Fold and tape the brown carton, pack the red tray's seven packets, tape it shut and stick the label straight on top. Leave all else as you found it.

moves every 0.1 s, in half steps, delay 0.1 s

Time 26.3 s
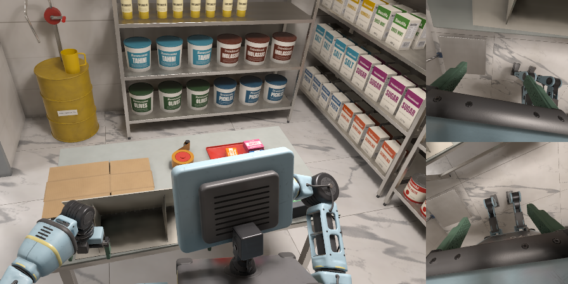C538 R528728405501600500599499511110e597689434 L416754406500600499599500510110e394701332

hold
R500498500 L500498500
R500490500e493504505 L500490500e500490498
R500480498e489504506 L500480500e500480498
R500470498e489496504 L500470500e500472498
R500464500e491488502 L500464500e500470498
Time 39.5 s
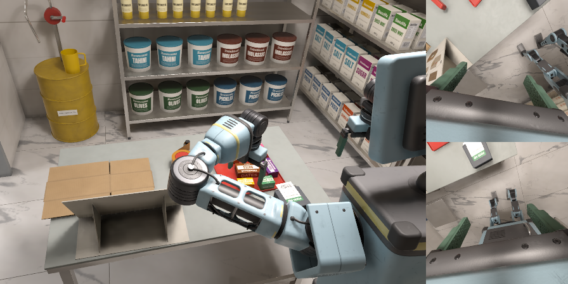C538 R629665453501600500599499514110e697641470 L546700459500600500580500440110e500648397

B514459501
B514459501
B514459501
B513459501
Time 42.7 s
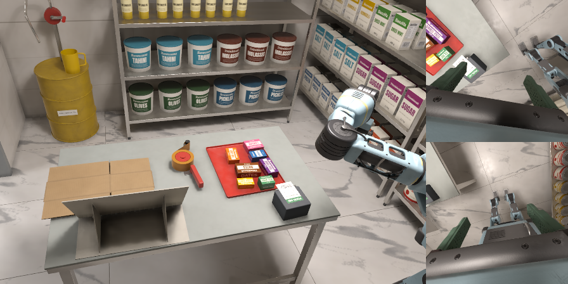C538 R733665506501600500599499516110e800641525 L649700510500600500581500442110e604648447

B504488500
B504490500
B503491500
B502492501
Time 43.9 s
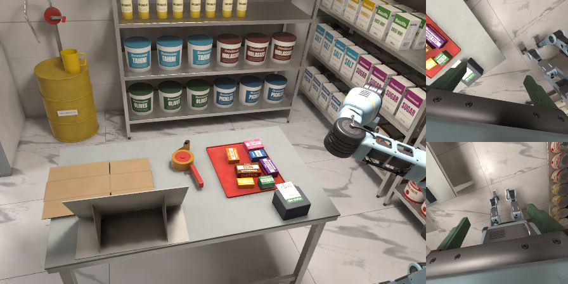C538 R738665512501600501598499518110e805641532 L655700514500600500582500443110e611648451

B527491516
B532489520
B537488524
B541487527
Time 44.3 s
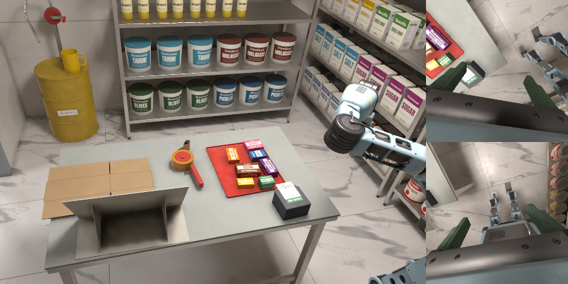C538 R736665525501600501597499523110e801641549 L652700522500600500585500448110e612648457

B546486529
B551484532
B555483535
B558483537
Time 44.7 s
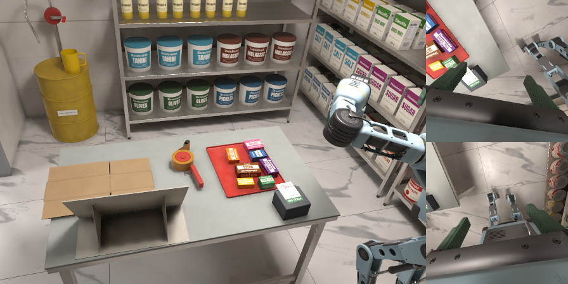C538 R730665546501600501595499533110e793641576 L647700535500600500590500456110e613648466

B562482539
B564481540
B566480542
B568480543
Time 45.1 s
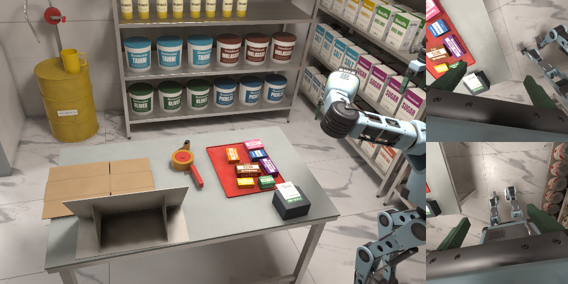C538 R719665571501600501590499544110e778641609 L638700551500600500595500468110e614648477

B569479544
B570479545
B571479545
B571480545
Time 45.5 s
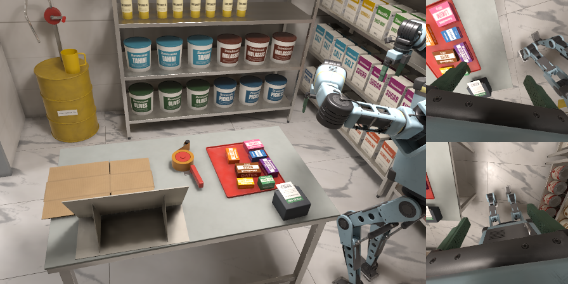C538 R705665597501600501583499556110e758641642 L627700566500600500598500481110e612648490

B569480544
B568480543
B566480542
B564481541
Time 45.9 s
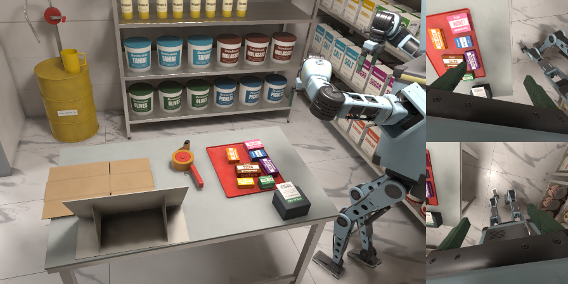C538 R687665620501600501575499566110e733641672 L614700579500600500600500494110e609648502

B562481539
B558482537
B555483535
B551485532
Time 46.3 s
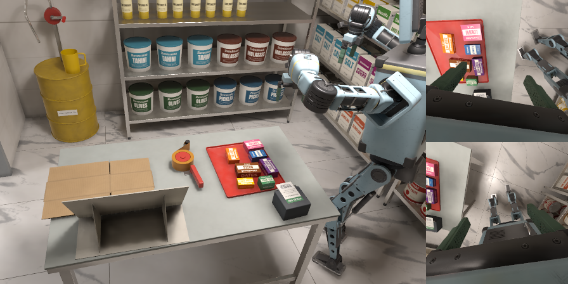C538 R669665639501600501567499574110e709641695 L601700589500600500600500505110e606648512

B546486529
B541487527
B537488524
B531490520
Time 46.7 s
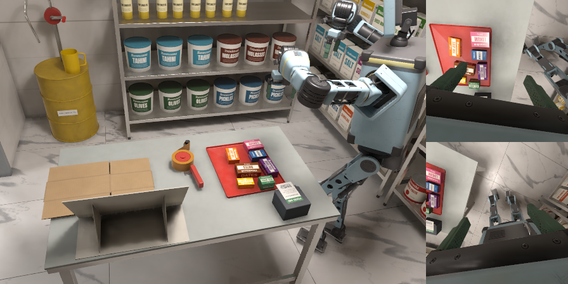C538 R655665650501600501561499580110e690641710 L591700596500600500599500514110e602648519

B526492516
B521493513
B515495510
B508497506
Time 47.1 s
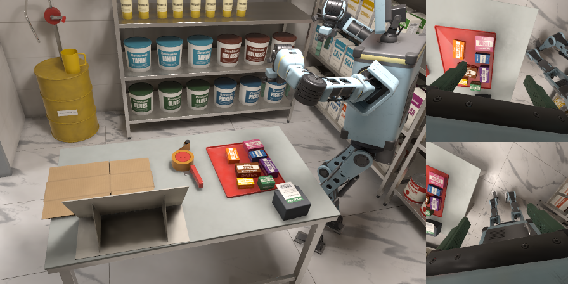C538 R647665656501600501557499582110e680641717 L586700599500600500598500518110e600648522

B503499502
B501499502
B502497505
B504494508
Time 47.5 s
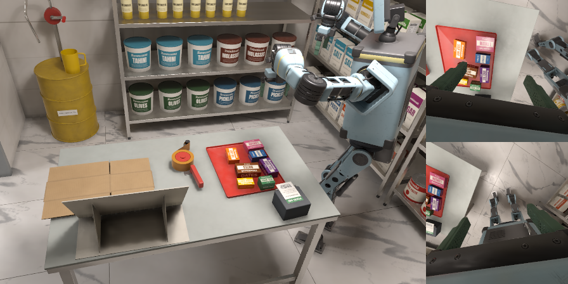C538 R646665656500600501556499583110e679641718 L586700598500600500598500519110e601648522

B506492511
B507490514
B508488517
B509485520
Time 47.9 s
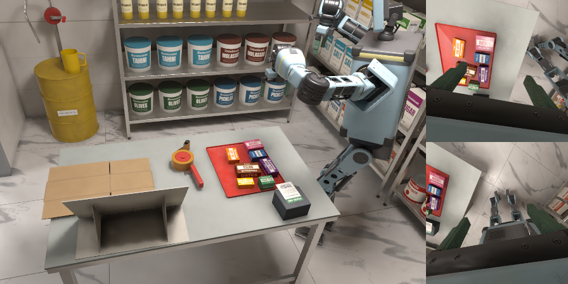C538 R645665659500600501553499585110e675641722 L587700598500600500597500523110e605648523

B511483523
B512482527
B514480529
B515478532
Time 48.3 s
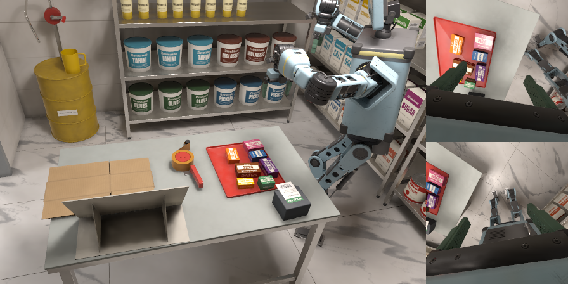C538 R641665663500600501546499589110e666641728 L589700598500600500595500530110e612648525

B516477534
B517475537
B518473539
B520471542
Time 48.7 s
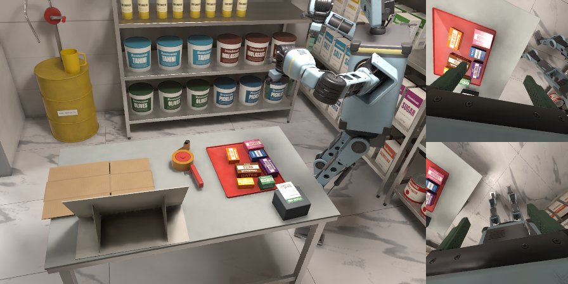C538 R636665668500600501536499593110e654641736 L591700598500600500591500541110e622648528

B521470544
B522469546
B522468547
B523467549
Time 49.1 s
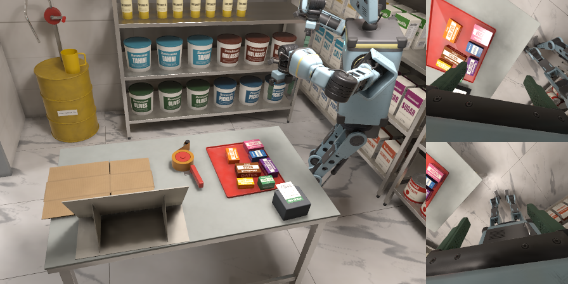C538 R629665674500600501523499597110e637641743 L594700598500600500585500553110e635648533

B524466550
B525464552
B526463553
B526463555
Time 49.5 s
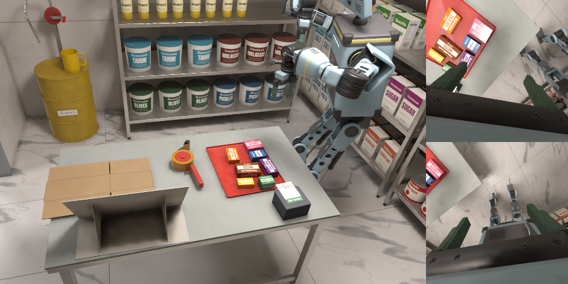C538 R620665680500600501507499600110e617641749 L597700599500600500575500566110e648648541

B527463556
B527462557
B527461557
B527461557
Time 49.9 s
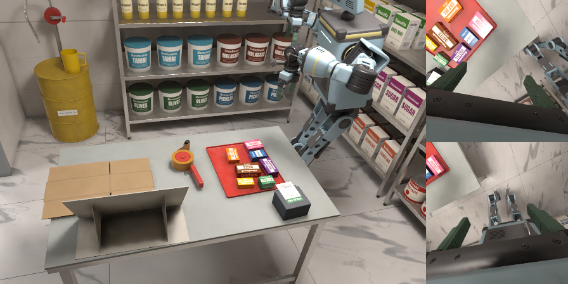C538 R609665684500600501490499599110e594641752 L600700601500600500563500578110e660648552

B528461557
B528461557
B528461557
B528461557
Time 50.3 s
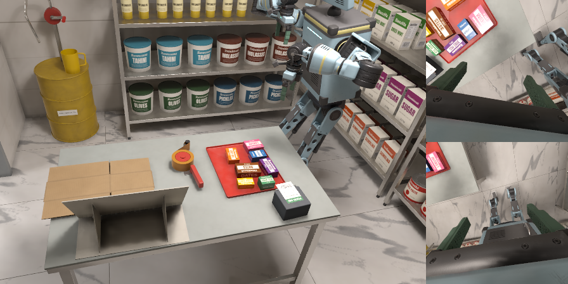C538 R597665686500600501473499596110e571641751 L603700603500600500549500587110e671648565

B528462557
B527462556
B526463555
B526463554
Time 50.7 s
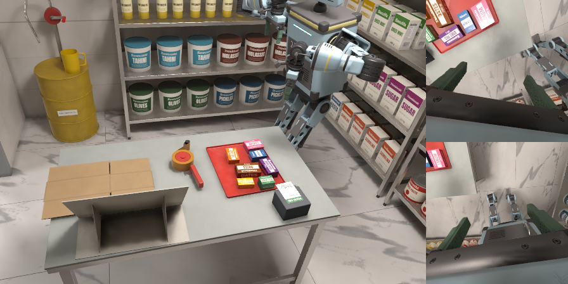C538 R586665686499600501457499590110e549641745 L606700605500600500533500594110e679648580

B525464553
B525465552
B524466550
B523467549
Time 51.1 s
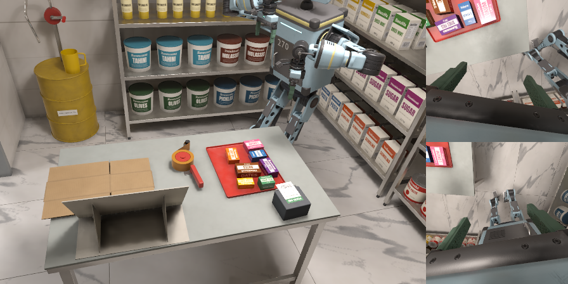C538 R575665685499600501443499582110e529641737 L608700608500600500518500598110e684648594

B522468547
B521469545
B521470543
B519472541
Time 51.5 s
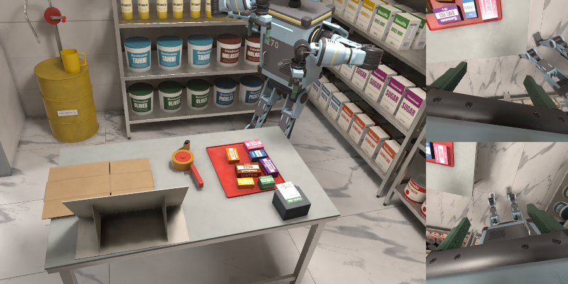C538 R566665682499600501432499574110e514641728 L609700611500600500504500600110e686648607

B518474539
B517476536
B516477533
B514479530
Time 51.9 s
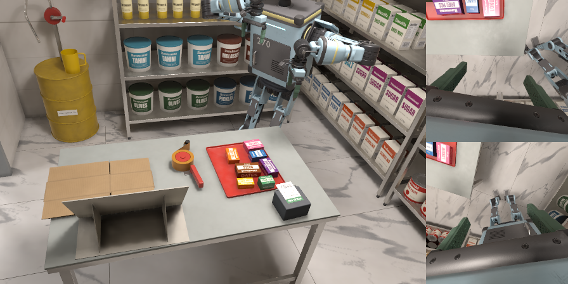C538 R560665679499600500425499566110e502641719 L610700612500600500493500600110e687648618

B513481527
B511483525
B510485522
B509487519
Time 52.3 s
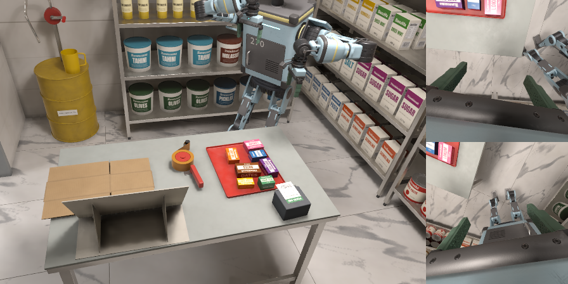C538 R555665676499600500420499560110e495641711 L610700614500600500485500599110e687648625

B507488516
B506490513
B504493510
B503496507
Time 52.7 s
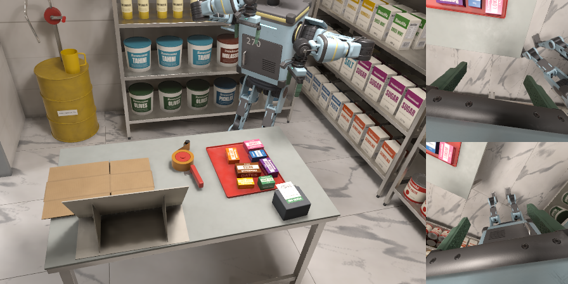C538 R552665675499600500417499556110e491641708 L610700615500600500481500598110e686648630

hold
B501499501
B501498501
B503496503
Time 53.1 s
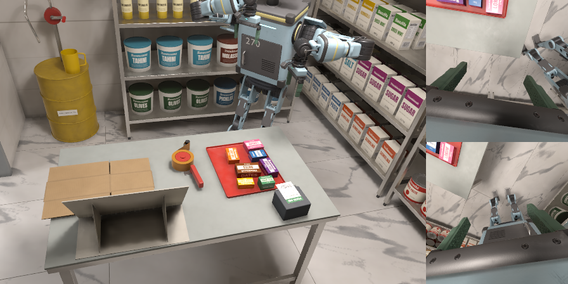C538 R552665675499600500417499556110e490641707 L611700615500600500481500598110e686648630

B505494504
B506491505
B508489506
B509488508
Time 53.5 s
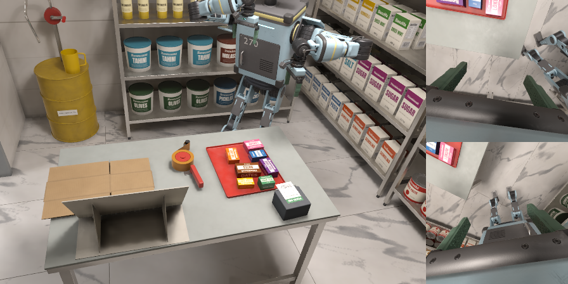C538 R549665674499600500416499554110e486641705 L608700615500600500479500598110e683648631

B511486509
B512484510
B513482512
B515480513
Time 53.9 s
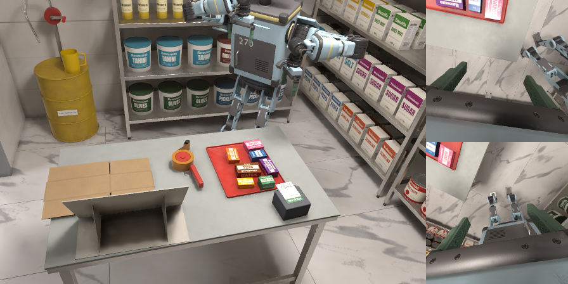C538 R542665672499600500414499552110e479641701 L603700615500600500476500597110e678648634

B517479514
B518477514
B519475516
B520473517
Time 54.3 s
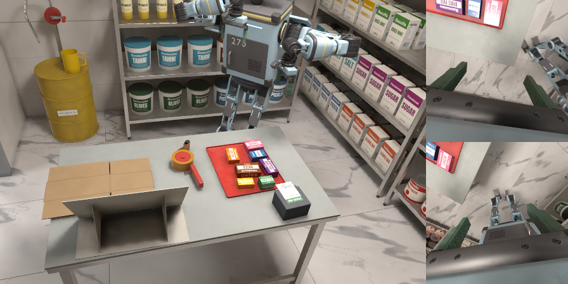C538 R533665669499600500412499548110e468641695 L596700615500600500472500596110e670648637

B521472518
B522471519
B523470519
B525468520
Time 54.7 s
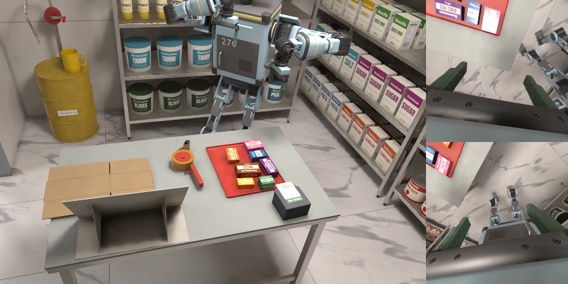C538 R521665665499600500410499543110e455641687 L587700614500600500466500594110e660648640

B526467521
B527466522
B527464523
B528463524
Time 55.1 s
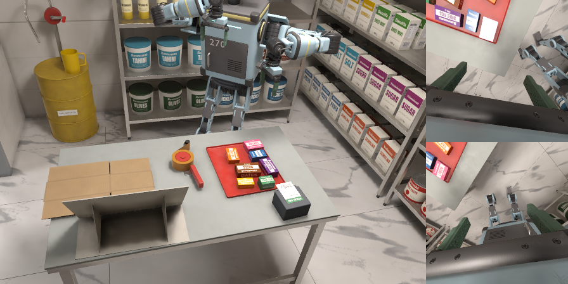C538 R507665658499600500407499537110e440641677 L577700612500600500460500592110e648648643

B529463524
B529463524
B529462524
B530461525
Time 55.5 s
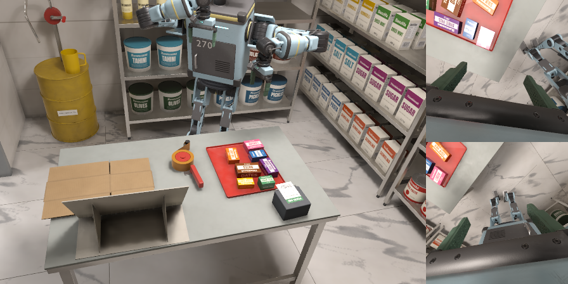C538 R492665650499600500405499530110e424641664 L565700610500600500454500589110e634648646

B531461525
B531460525
B531460526
B531460526
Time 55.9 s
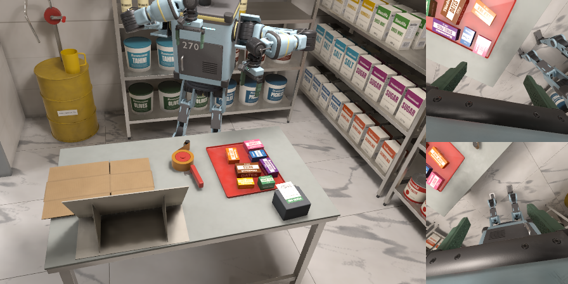C538 R478665641499600500403499522110e408641649 L553700606500600500447500585110e619648647

B531460526
B531460525
B531461525
B530461525
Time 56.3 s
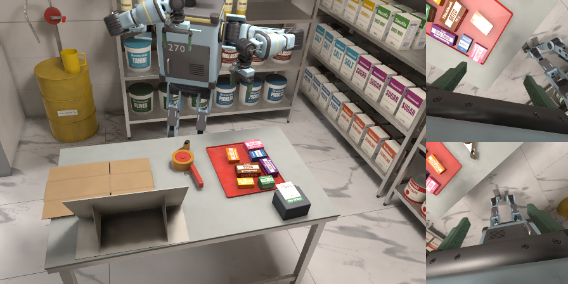C538 R463665631499600500401499515110e394641633 L542700602500600500440500580110e604648648

B530461525
B530462525
B529462525
B529463524
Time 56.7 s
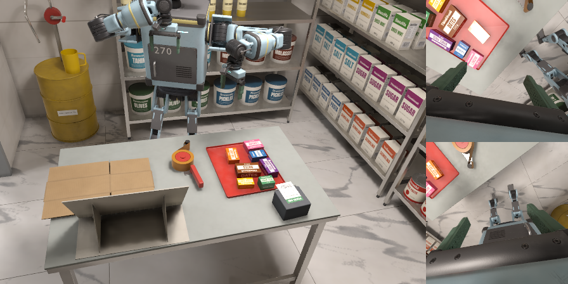C538 R451665619499600500400499507110e381641616 L531700597500600500434500576110e590648647

B528464523
B527465522
B526465522
B526466521
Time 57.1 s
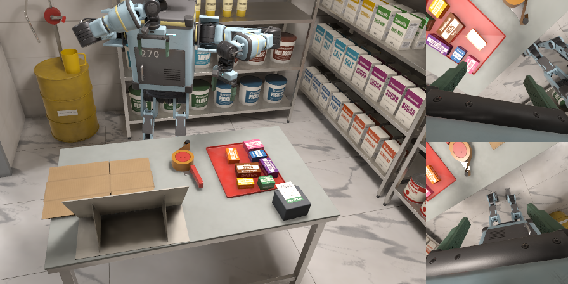C538 R440665608499600500400499500110e371641601 L522700591500600500429500571110e576648645

B525468521
B524469520
B523471519
B521472518
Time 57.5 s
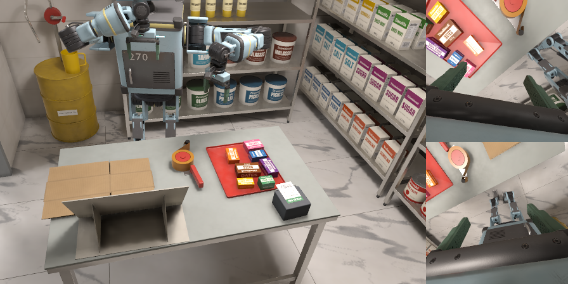C538 R431665598499600500400499494110e362641586 L513700585500600500425500566110e565648643

B520473517
B519475516
B518477515
B517478514
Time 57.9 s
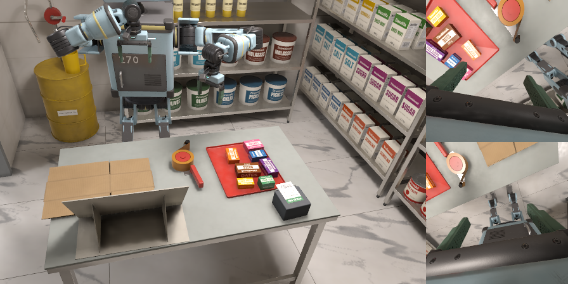C538 R424665589499600500401499489110e356641574 L507700581500600500422500563110e556648641

B515480513
B513482511
B512484510
B511485509
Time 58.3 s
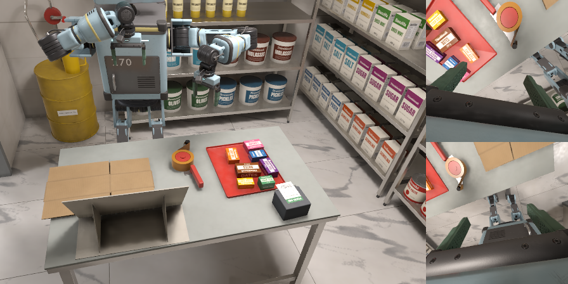C538 R419665582499600500401499486110e352641565 L503700577500600500420500560110e549648639

B510487508
B508489507
B506492506
B505494504
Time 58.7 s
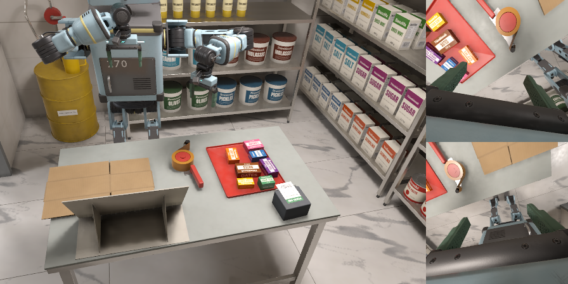C538 R417665578499600500401499484110e350641559 L500700575500600500419500558110e545648638

B503496503
hold
B501499500
hold
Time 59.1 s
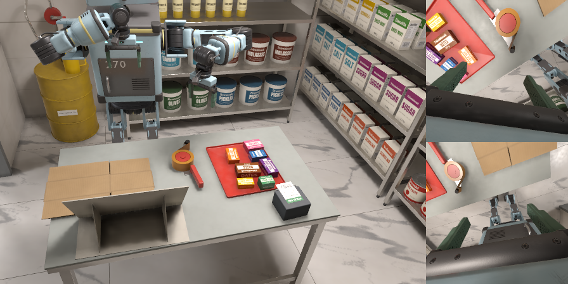C538 R416665577499600500401499483110e349641558 L500700574500600500418500558110e544648638

B501498501
B502497502
B502497502
B503497502
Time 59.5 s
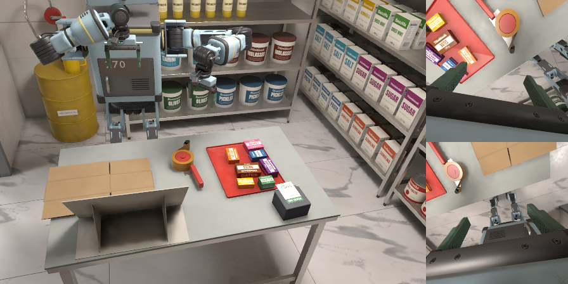C538 R416665577499600500402499483110e349641557 L499700574500600500418500557110e543648637

B503496503
B504495503
B504494504
B505494504
